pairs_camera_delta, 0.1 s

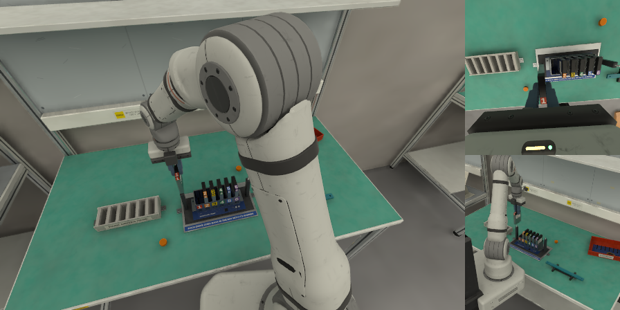R -177 50 687, 1 68 73, 97 -18 16, 13. Base. Camera 775, 0 -68 -73

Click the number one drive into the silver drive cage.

position x=+37 y=+14 z=+24 grip=-13 | base forward=+0 left=+0 turn_left=+0.0
